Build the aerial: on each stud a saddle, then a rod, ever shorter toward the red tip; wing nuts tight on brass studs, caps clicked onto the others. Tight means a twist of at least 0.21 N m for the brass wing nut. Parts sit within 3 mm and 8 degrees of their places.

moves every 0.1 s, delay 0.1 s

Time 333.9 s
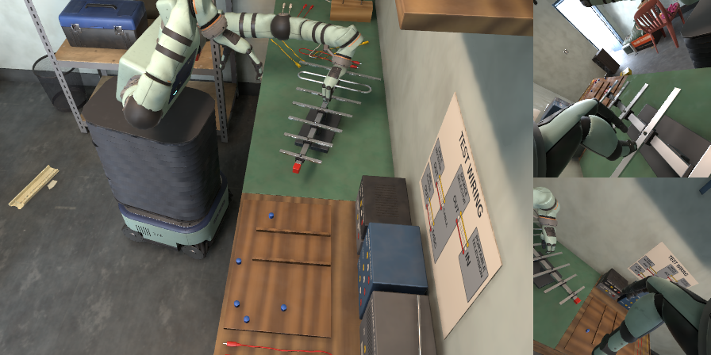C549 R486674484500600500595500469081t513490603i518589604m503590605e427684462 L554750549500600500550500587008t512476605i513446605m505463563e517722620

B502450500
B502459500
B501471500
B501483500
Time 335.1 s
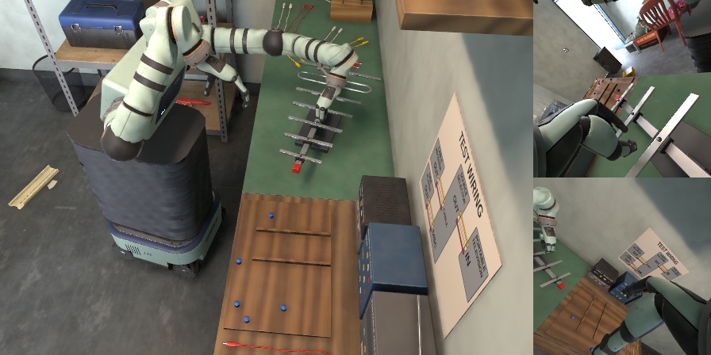C549 R480674461500600501595500469081t513490603i518589604m503590605e419684437 L548750527500600500547500588008t512476605i513446605m505463563e511722595

L501498511500486500500
L501498512499484500500
L502499512499483500500
L502499512500482500500
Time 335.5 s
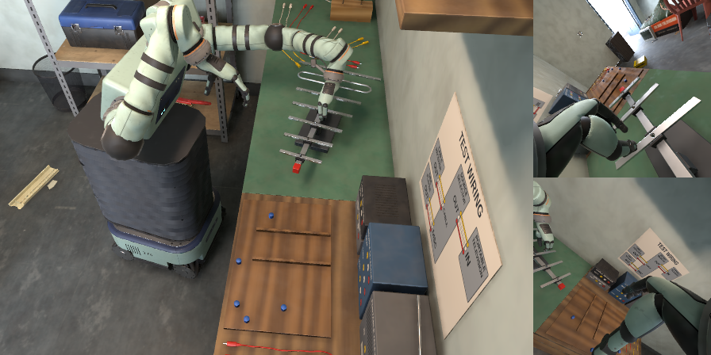C549 R480674462500600500595500469081t513490603i518589604m503590605e420684437 L549750532500600500527500596008t512476605i513446605m505463563e512723606

L502499513500482500500
L502498513499482500500
L502498513499482500500
L502499513500482500500
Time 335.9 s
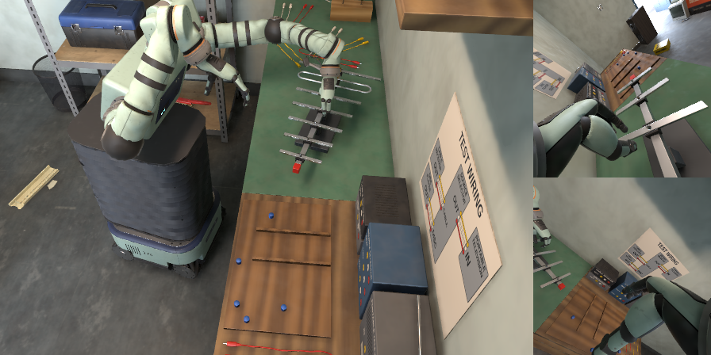C549 R480674462500600500595500469081t513490603i518589604m503590605e420684437 L551750537501600499499501600008t512476605i513446605m505463563e511723617

L502498512500483500500
L502498512500483500500
L502498512500482500500
L502498512500482500500e496491512
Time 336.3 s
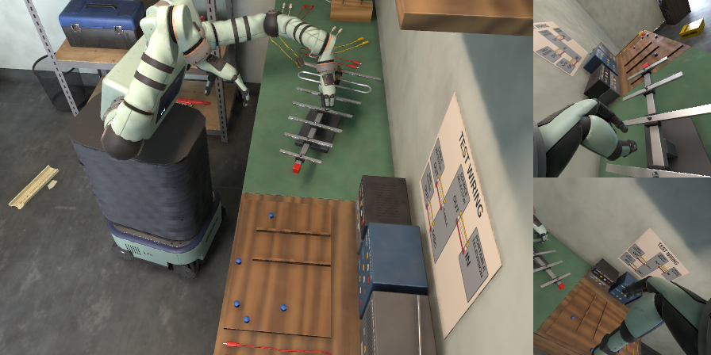C549 R480674462500600500595500469081t513490603i518589604m503590605e420684437 L552750543501600500469500595008t512476605i513446605m505463563e509721627

L502498512500482500500
L502498512500482500500
L502498512500482500500
L502499512500483500500
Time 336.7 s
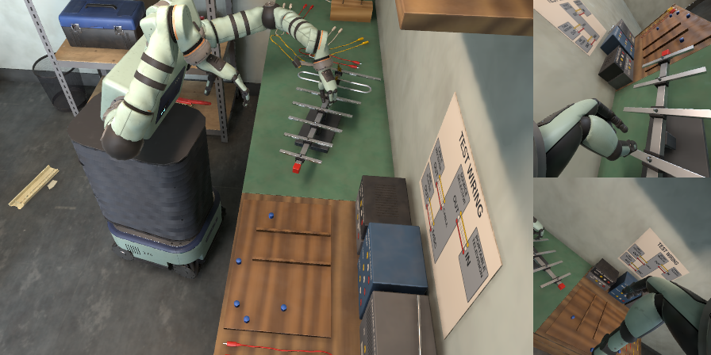C549 R480674462500600500595500469081t513490603i518589604m503590605e420684437 L554750547501600500447500585008t512476605i513446605m505463563e507717631

L502499512500483500500
L502498512500482500500
L502498512500482500500
L502498512500482500500
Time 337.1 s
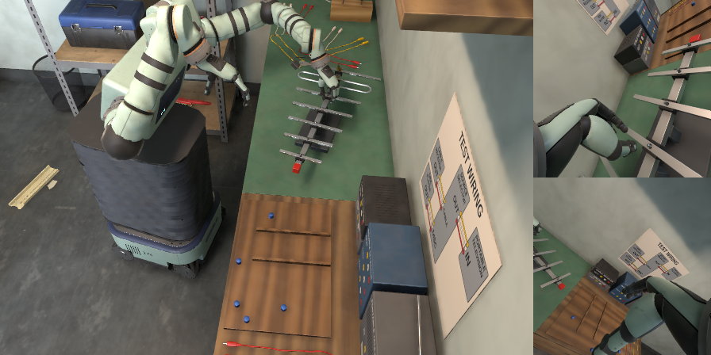C549 R480674462500600500595500469081t513490603i518589604m503590605e420684437 L555750552501600500426500567008t512476605i513446605m505463563e505715635

L502498512500482500500
L502498512500482500500
L502499512501482500500
L501498512501482500500
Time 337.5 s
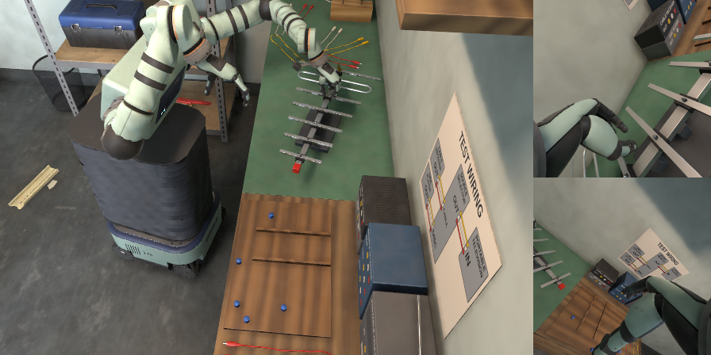C549 R480674462500600500595500469081t513490603i518589604m503590605e420684437 L556750558500600500410500544008t512476605i513446605m505463563e504712636

L502498512500482500500
L502498512500482500500
L502498512500482500500
L502499512500482500500
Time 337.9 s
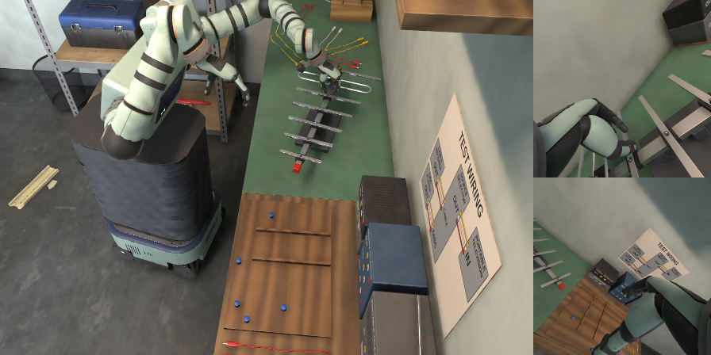C549 R480674462500600500595500469081t513490603i518589604m503590605e420684437 L558750563500600500402500518008t512476605i513446605m505463563e504709636

L502498511501482499500
L502499511501482499500
L502498512500483500500
L501498512500483500500
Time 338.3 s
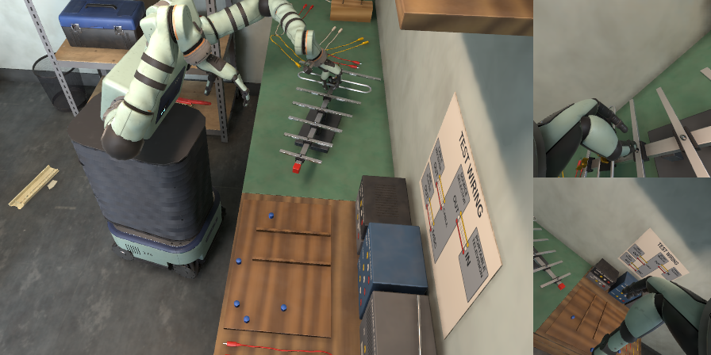C549 R480674462500600500595500469081t513490603i518589604m503590605e420684437 L559750568500600500401500487008t512476605i513446605m505463563e504707634

L502499512500482500500
L502498511500482500500
L502498512501482500500
L502498512501482500500
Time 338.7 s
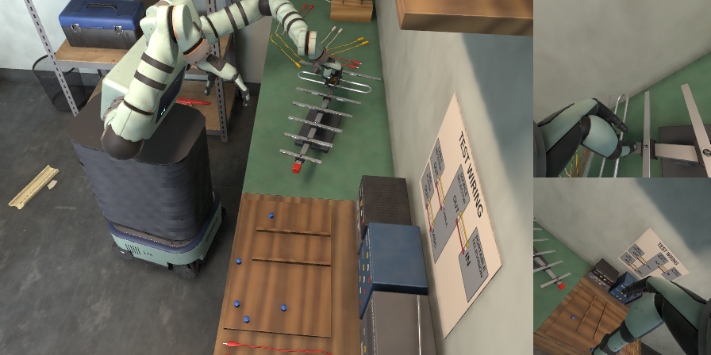C549 R480674462500600500595500469081t513490603i518589604m503590605e420684437 L561750573500600500407500464008t512476605i513446605m505463563e504705632

L502499512500482500500
L502498512500482500500
L502498512500482500500
L502498511500482500500
